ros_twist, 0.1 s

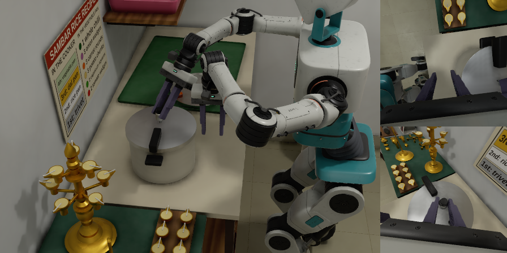R 579 184 226, 37 53 -77, 82 -58 0, 28. L 390 221 208, 0 0 -100, 100 8 0, 46. Base. Camera 176 1420 1190, 18 -76 -62, -98 -21 -3

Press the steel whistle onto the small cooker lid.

right_twist: {linear: {x: 0.006, y: 0.002, z: -0.063}, angular: {x: 0.00, y: 0.00, z: 0.00}}
right_gripper: {position: 0.000}
left_twist: {linear: {x: 0.000, y: 0.000, z: 0.000}, angular: {x: 0.00, y: 0.00, z: 0.00}}
left_gripper: {position: 0.046}
cmd_vel: {linear: {x: 0.000, y: 0.000}, angular: {z: 0.00}}
